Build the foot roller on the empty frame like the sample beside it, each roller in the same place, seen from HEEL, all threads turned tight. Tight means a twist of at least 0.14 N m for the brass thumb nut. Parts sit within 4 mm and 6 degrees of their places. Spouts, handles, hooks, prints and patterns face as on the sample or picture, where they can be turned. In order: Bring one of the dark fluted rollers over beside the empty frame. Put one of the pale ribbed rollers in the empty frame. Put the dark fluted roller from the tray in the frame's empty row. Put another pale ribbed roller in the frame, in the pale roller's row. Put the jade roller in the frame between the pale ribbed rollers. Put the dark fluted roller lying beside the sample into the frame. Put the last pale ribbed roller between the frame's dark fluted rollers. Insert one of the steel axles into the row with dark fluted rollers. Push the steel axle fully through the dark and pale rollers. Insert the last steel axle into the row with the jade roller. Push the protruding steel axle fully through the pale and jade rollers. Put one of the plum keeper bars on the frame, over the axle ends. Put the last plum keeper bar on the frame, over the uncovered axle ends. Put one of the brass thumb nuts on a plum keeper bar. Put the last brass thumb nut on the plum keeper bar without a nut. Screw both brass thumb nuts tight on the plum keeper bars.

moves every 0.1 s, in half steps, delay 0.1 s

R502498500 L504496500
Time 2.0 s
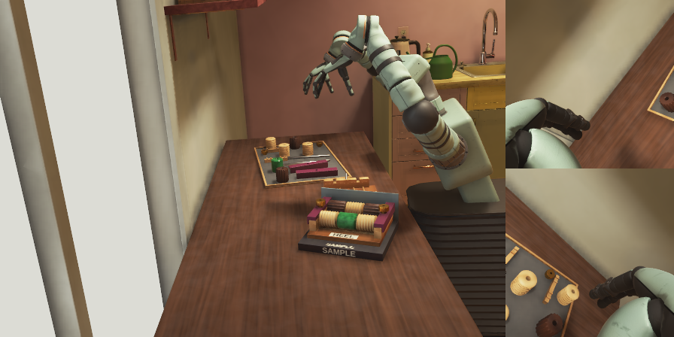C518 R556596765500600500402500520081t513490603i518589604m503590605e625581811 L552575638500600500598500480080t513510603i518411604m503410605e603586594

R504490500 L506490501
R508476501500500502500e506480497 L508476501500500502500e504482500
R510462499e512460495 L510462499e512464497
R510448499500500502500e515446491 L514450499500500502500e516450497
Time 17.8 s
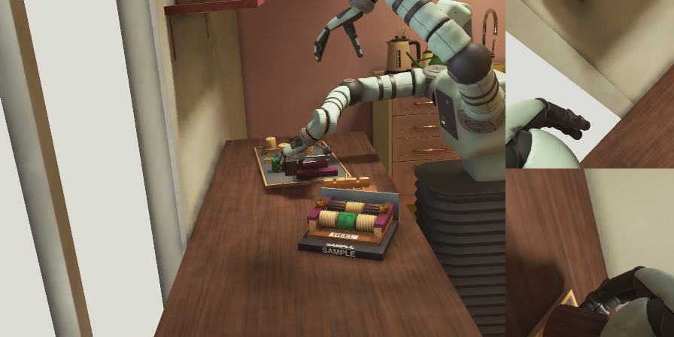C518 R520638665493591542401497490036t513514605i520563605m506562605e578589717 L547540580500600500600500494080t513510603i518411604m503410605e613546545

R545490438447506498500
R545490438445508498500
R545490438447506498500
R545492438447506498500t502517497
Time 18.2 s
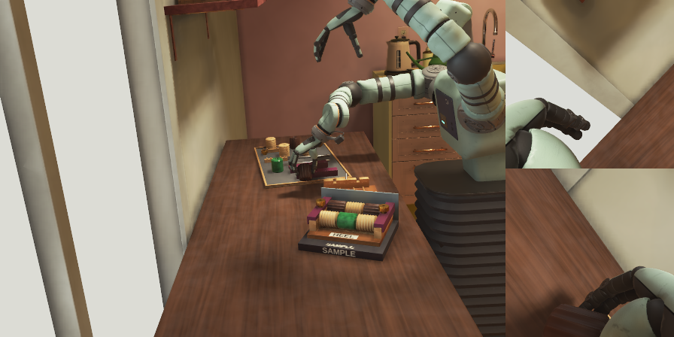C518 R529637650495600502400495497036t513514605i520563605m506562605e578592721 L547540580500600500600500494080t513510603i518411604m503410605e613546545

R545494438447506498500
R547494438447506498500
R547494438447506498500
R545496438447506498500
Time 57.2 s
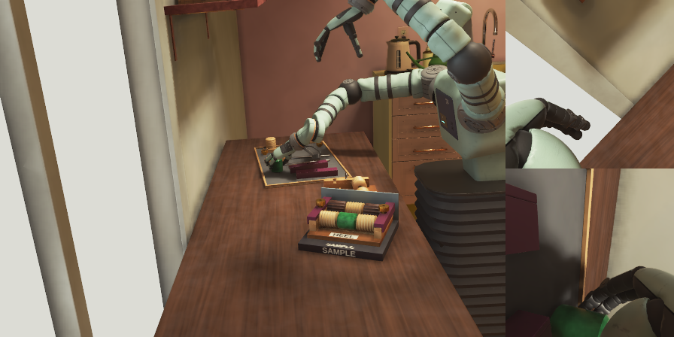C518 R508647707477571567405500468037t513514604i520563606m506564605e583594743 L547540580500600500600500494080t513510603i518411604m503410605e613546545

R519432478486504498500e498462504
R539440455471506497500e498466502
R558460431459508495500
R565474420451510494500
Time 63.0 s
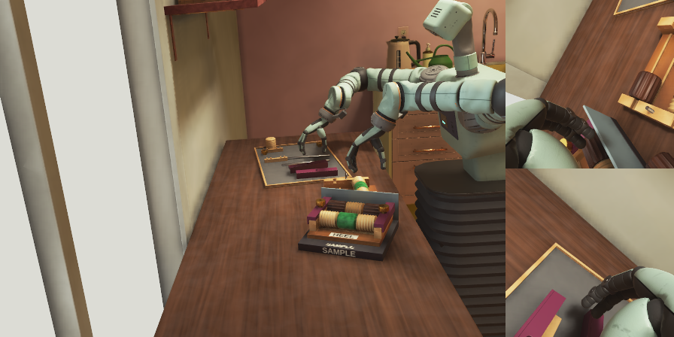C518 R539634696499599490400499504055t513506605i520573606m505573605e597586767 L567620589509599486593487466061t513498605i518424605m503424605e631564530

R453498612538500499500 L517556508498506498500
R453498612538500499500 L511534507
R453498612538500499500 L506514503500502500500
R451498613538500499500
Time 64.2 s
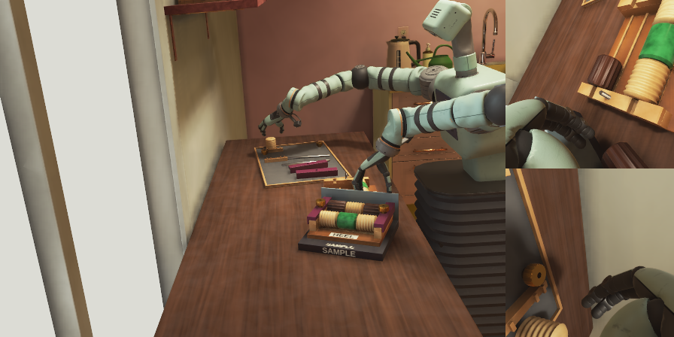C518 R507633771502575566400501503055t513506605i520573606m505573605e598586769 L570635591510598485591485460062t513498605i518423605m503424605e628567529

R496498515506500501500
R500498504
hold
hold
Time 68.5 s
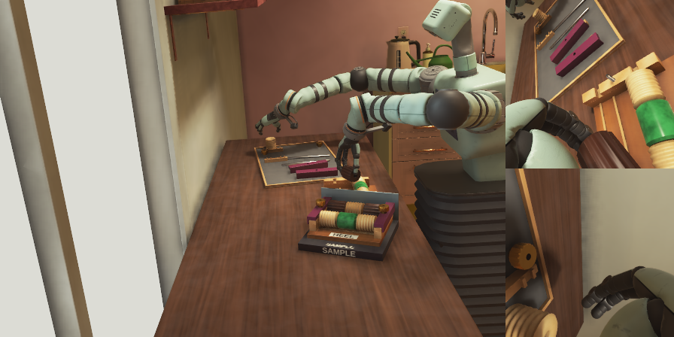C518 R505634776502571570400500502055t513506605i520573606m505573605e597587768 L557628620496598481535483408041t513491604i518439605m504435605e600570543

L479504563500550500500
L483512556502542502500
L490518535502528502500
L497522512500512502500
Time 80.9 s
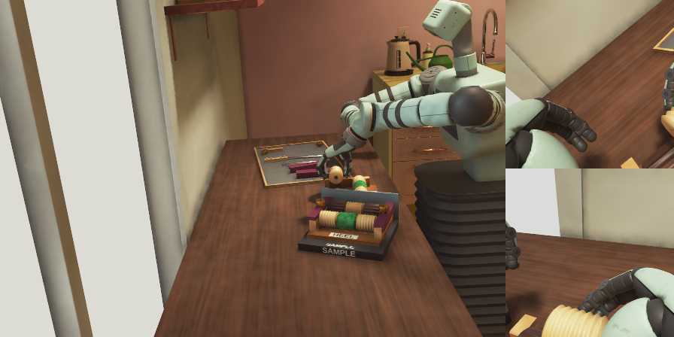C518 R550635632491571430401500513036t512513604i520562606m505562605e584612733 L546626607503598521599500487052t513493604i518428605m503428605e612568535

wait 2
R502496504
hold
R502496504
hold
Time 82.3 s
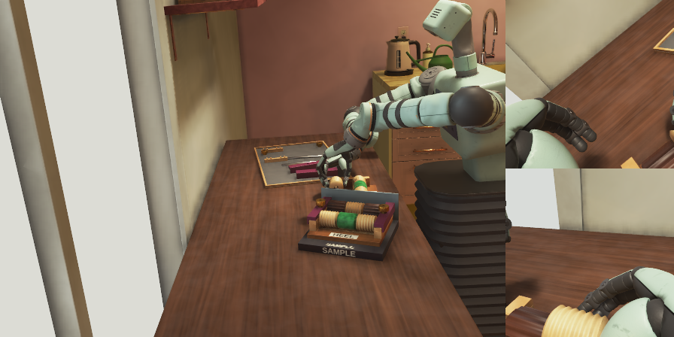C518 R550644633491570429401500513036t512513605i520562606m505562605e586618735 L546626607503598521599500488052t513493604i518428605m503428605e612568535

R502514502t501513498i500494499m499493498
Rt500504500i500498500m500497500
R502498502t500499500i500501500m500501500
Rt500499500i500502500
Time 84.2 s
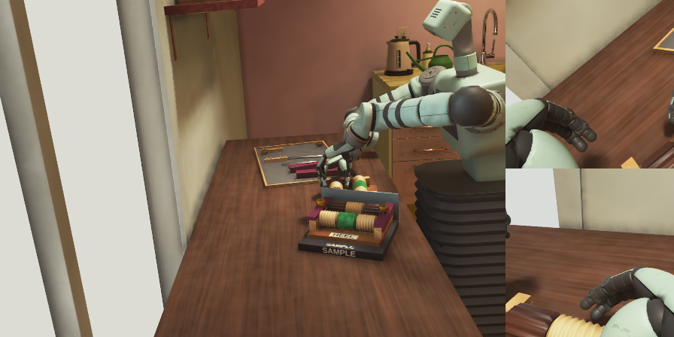C518 R550643633491570429401500513050t513508605i520570606m505571606e587618735 L546626607503598521599500488052t513493604i518428605m503428605e612568535

R502472502
R502484502
hold
hold
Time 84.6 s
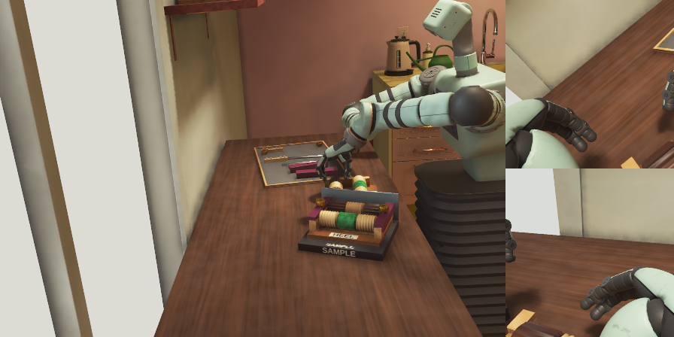C518 R550637633491570429401500513050t513508605i520570606m505571606e585614735 L546626607503598521599500488052t513493604i518428605m503428605e612568535

hold
Rt500498500i499503500m500495498
Rt500493500i497509500m499484491
Rt500486500i495515499m499469473
Rt500484499i495515498m500471466
Rt500487498i495510498m501483467
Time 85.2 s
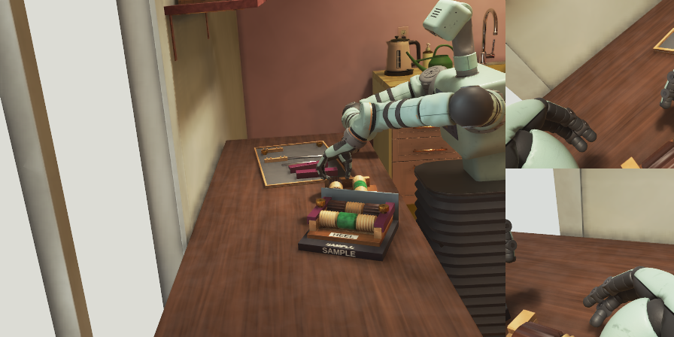C518 R550637633491570429401500513052t513502605i518579606m504554596e585614735 L546626607503598521599500488052t513493604i518428605m503428605e612568535

hold
Rt500497499
Rm500500497
R502494502
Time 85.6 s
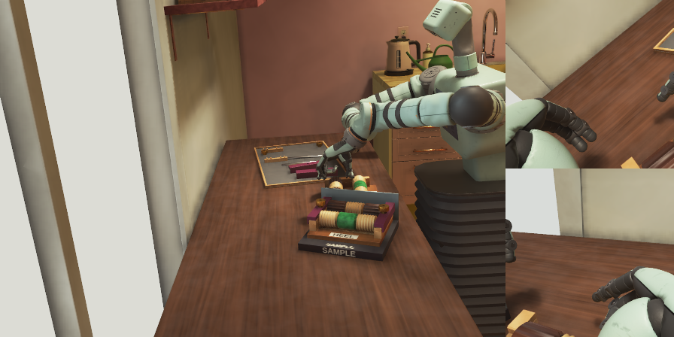C518 R550637633491570429401500513061t512490603i513589604m505537564e585614735 L546626607503598521599500488052t513493604i518428605m503428605e612568535

R502484504500498500500
R501472510500496502500t500507501i500498501
R496468533505486505500t501510499i500492501
R491472561511476509500t500514493i500489496
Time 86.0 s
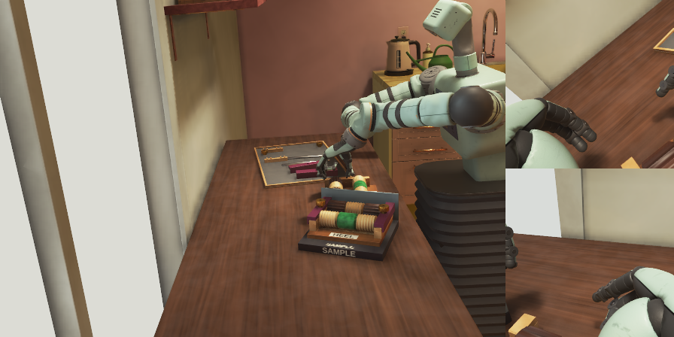C518 R550634634491570429401499512060t513490603i513589604m505537563e585612736 L546626607503598521599500488052t513493604i518428605m503428605e612568535

R486486588516464512500t500513488i500488493
R484504605518456516500t500511488i500488486e534440603
R483512611520452518500t500511492i500490490
R483512611520452516500t501511496i501490493
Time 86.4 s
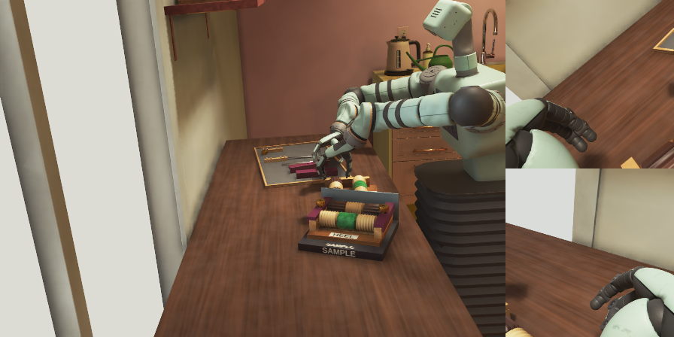C518 R547632651502577436402490485035t513507594i513573598m505537563e589601755 L546626607503598521599500487052t513493604i518428605m503428605e612568535

R484510605520456514500t501510498i501490498
R484510599518458516500t501511500i501489500e533442540
R482510601520458516500t500502500i500499500e535498536
R482510605520456518500t500495500i500501500
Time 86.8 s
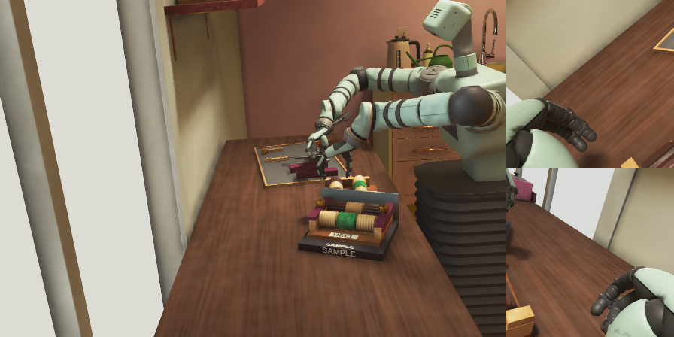C518 R543636675511586451414483451017t514519590i514560591m505537563e598586768 L547626607503598521599500488052t513493604i518428605m503428605e612568535

R487512608520452518500t500497500i501496500
R489512608520450516500t500501500i500495500
R489512606520450516500i500495500
R487514606522452517500t500505500i500497500
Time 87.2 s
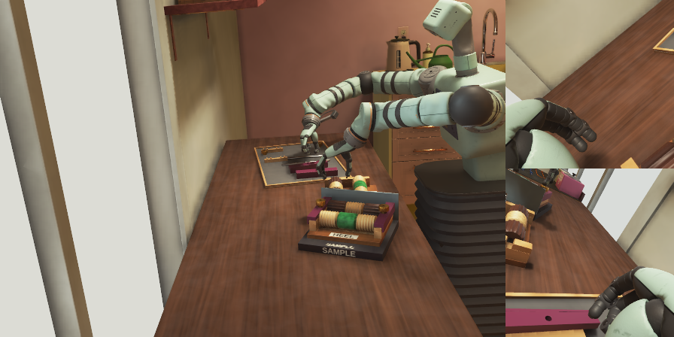C518 R539639700513594469439483423016t514518591i515557592m505537563e605593775 L546626607503598520599500488052t513493604i518428605m503428605e612568535

R487514606522452517500
R487514606522452517500t500503500i500499500
R490514598522456515500t500500499i500499499e484498488
R490512586520462514500t500502498i501495498m500500499e482494486
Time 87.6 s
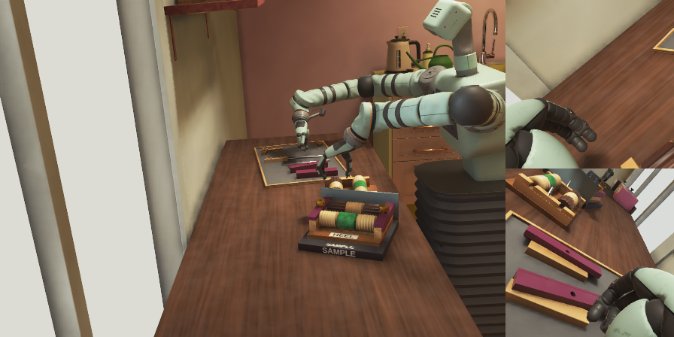C518 R535642724508599488472490404011t514523591i515554592m505537563e605596775 L546626607503598521599500488052t513493604i518428605m503428605e612568535

R492506565515470510500t500501500i500499500m500499500
R497502541511480507500t500502500i500498500
R500502520506490503500i500502501
hold
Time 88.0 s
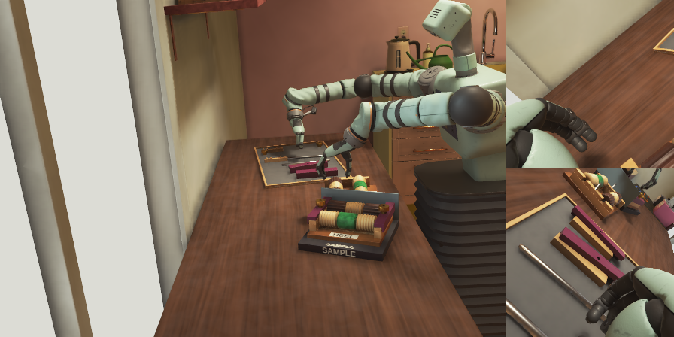C518 R533645740501600499495499400008t514524590i515552591m505536562e603596773 L546626607503598520599500488052t513493604i518428605m503428605e612568535

Rm500501500
hold
hold
hold
hold
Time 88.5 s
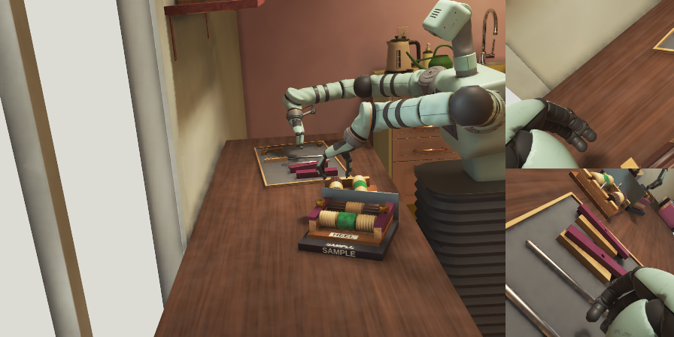C518 R533645741501600500496500400008t514525590i515554592m505537562e603596773 L546626607503598520599500488052t513493604i518428605m503428605e612568535

R504496498
hold
hold
R502506500
R500518500
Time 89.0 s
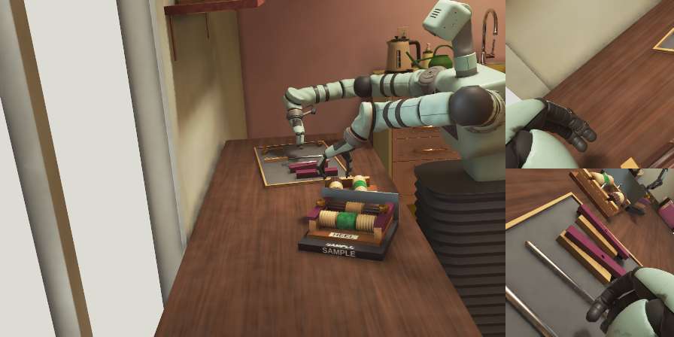C518 R533645740501600500496500400008t514525590i515554592m505537562e603596773 L546626607503598520599500488052t513493604i518428605m503428605e612568535

R500528502500498502500
R502534502
R502528500
R502520500
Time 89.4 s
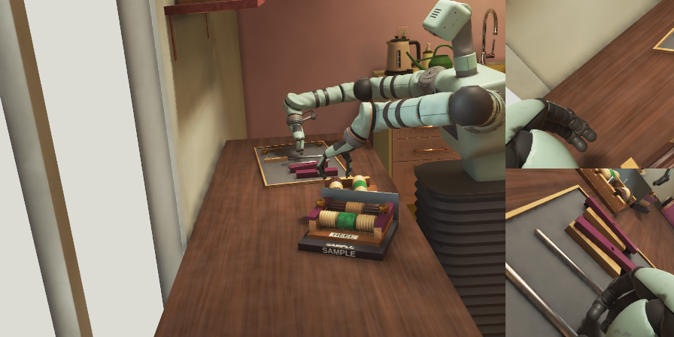C518 R533651741500600500497500400008t514525590i515554592m505537562e602599772 L546626607503598520599500488052t513493604i518428605m503428605e612568535

R502514500
R502510500
hold
hold
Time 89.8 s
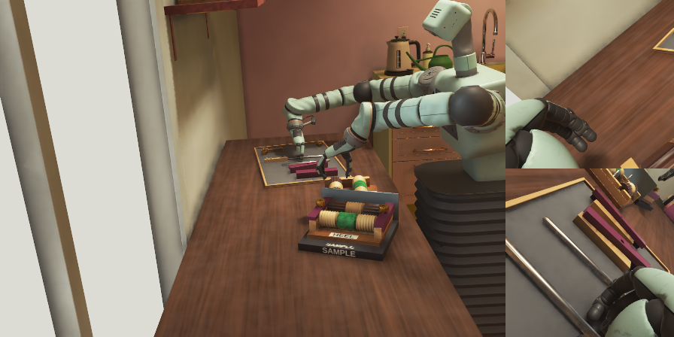C518 R533655741500600500497500400008t514525590i515553591m505537562e602601771 L547626607503598520599500488052t513493604i518428605m503428605e612568535

Rt501502501i500498501
Rt501505501i500496501
hold
Rt500503500i500495501
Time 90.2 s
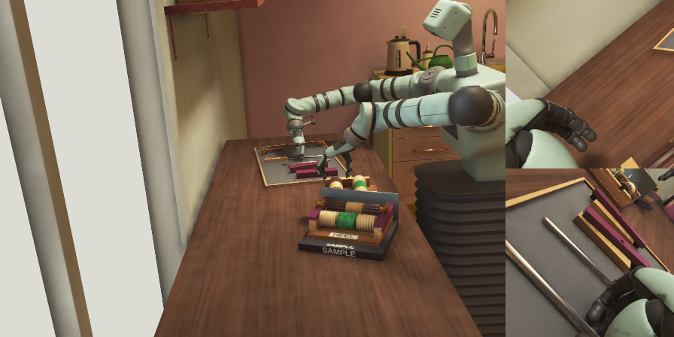C518 R533655741500600500497500400004t515527591i515551591m505537562e602601771 L547626607503598521599500488052t513493604i518428605m503428605e612568535

Rt500502499i500495500
hold
Rt499500500i500500501
Rt501505497i501495497m500500499
Rt501511493i502489493m500500497
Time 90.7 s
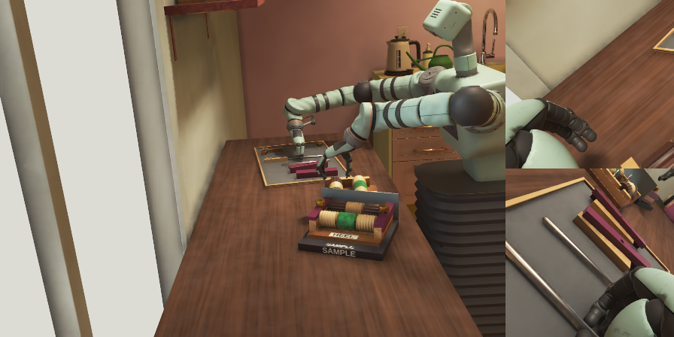C518 R533655740500600500497500400000t514529590i515547591m505537562e602601771 L547626607503598521599500488052t513493604i518428605m503428605e612568535

Rt503516489i504484489
Rt502515491i503486490m500500497
Rt502515492i502485490m500500497
hold
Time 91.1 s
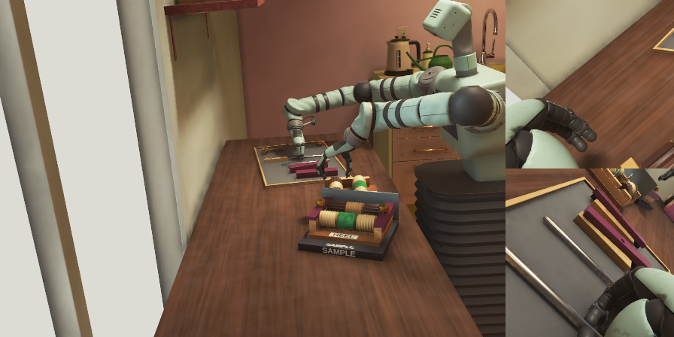C518 R533655741500600500497500400000t515531589i516546590m505537559e602601771 L547626607503598521599500487052t513493604i518428605m503428605e612568535

Rm500500497
hold
hold
R504492500m500500498
R504484500
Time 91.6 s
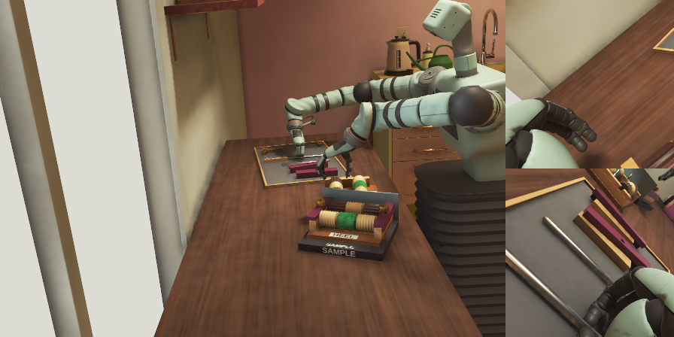C518 R533655741500600500497500400000t515532589i516546591m505537556e602601771 L546626607503598521599500488052t513493604i518428605m503428605e612568535

R502474500
R502468498500502500500i503485489m500501498
R508466481500514500500
R516468462500530500500
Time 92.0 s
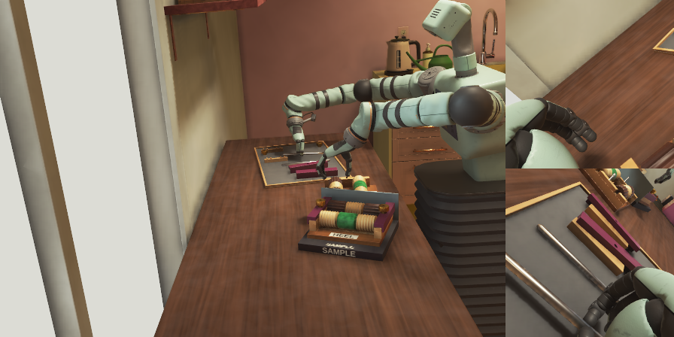C518 R533651741500600500496500400000t515532589i516546591m505537554e603599772 L546626607503598520599500487052t513493604i518428605m503428605e612568535

R524476447500542500500
R528486434500550500500e534474528
R528490430500556500500
R528490428500556500500
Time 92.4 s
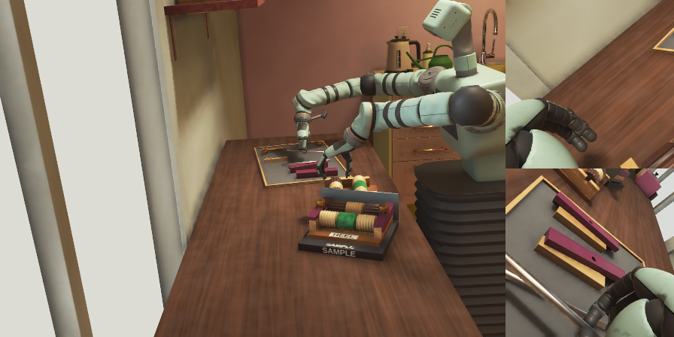C518 R537647729500600501467501406000t515532589i516546591m505538553e610594778 L547626607503598520599500488052t513493604i518428605m503428605e612568535

R530492428498556500500
R530490428498556500500
R528490428498554500500
R528490428500554500500
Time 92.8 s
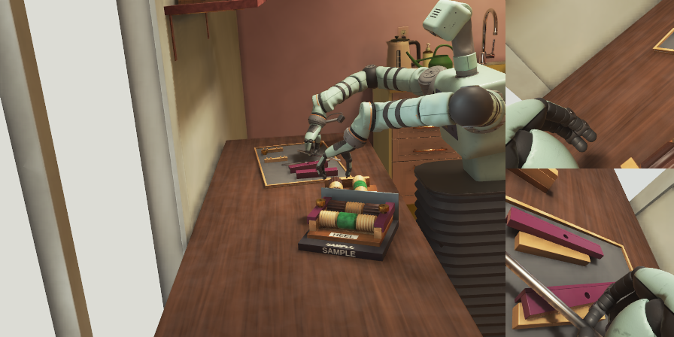C518 R543645714501600501430501428000t515532589i516546591m505538553e611587780 L546626607503598520599500488052t513493604i518428605m503428605e612568535

R528490428500556500500
R526490428498558500500
R526488428498558502500
R528488430498556502500
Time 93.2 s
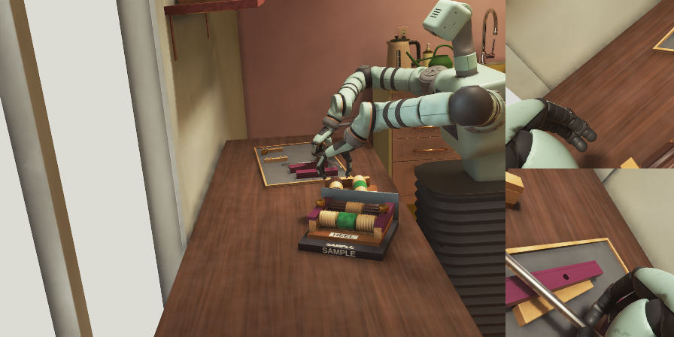C518 R549644698501600501407501463000t515532589i516546591m505538553e602587772 L546626607503598520599500488052t513493604i518428605m503428605e612568535

R527490436498552500500
R522492445500546498500
R515492460500534500500
R511494475500522500500
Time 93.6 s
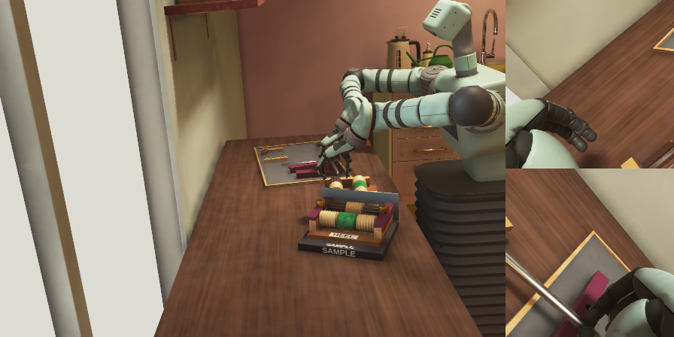C518 R554642683501600500400501501000t515532589i516546591m505538553e589586756 L546626607503598520599500488052t513493604i518428605m503428605e612568535

R507496489500510500500
R504496500
hold
hold
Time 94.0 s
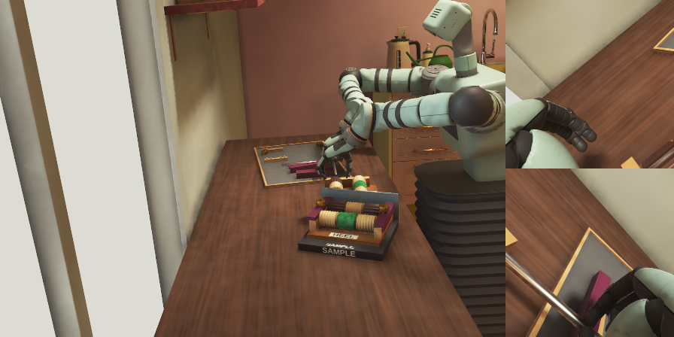C518 R555642680500600501401500511000t515532589i516546591m505538553e586585750 L546626607503598521599500487052t513493604i518428605m503428605e612568535

hold
hold
hold
R502496504
hold
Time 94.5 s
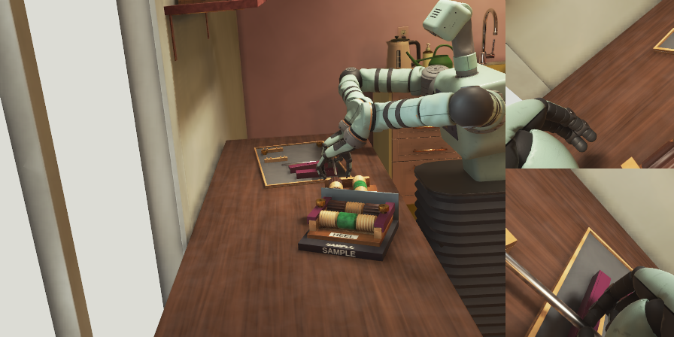C518 R555642680500600501401500511000t515532589i516546591m505538553e586585751 L546626607503598521599500488052t513493604i518428605m503428605e612568535

hold
hold
R504506500494504501500t503514492 L503504512
R504516500490508501500 L505512526
R504522502490508501500 L507522545
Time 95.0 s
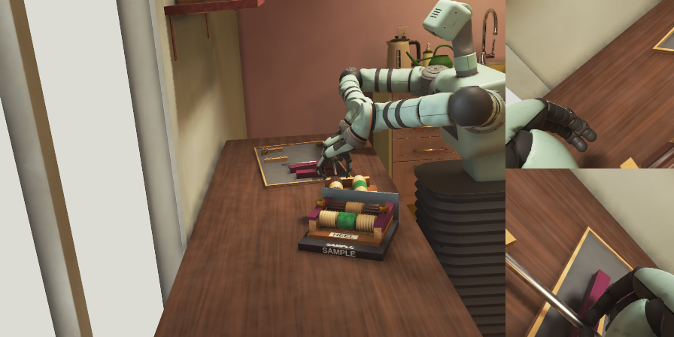C518 R555643680500600499401500512000t515532589i516546591m505538553e586585751 L547626608503598521599500487052t513493604i518428605m503428605e611568536

R504522502490506503500 L509532559
R502520498 L508544549
R501516494 L506552532
R503506488i504484488 L504552516
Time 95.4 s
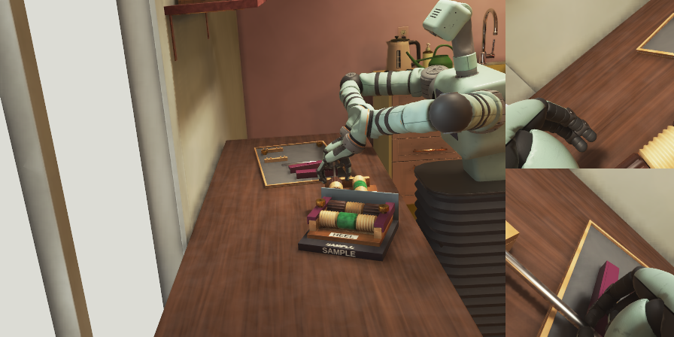C518 R555648679499600492401500517000t515532589i516546591m505538553e587590752 L548634618503598520599500488052t513493604i518428605m503428605e601573541

R502500484 L504546503
R500498482 L504536500
R499496478 L502524500
R499498472 L500510500
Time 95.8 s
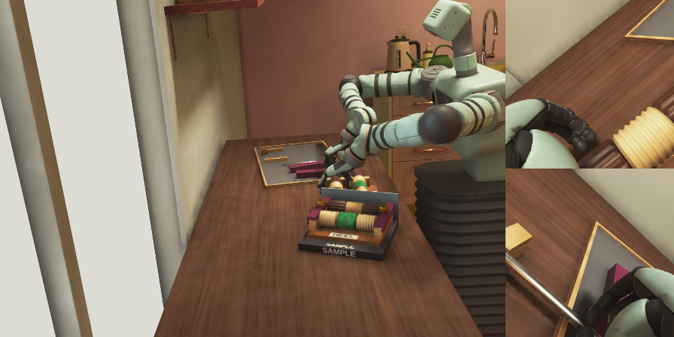C518 R555649676499600493401500517000t515531589i516545591m505538553e585591749 L548645620503598521599500487052t513493604i518428605m503428605e598579542

R498498466
R497498462
R497498460
R497498460
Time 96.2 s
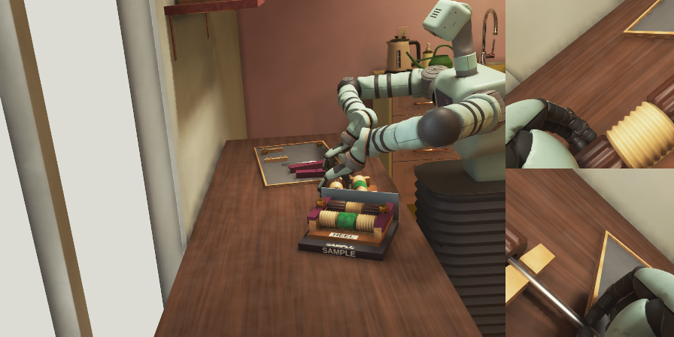C518 R554649668499600493401500517000t515531589i516545591m505538553e582592741 L548647620503598521599500488052t513493604i518428605m503428605e598580542

R497498462
R498496468
R499498474
R500498486
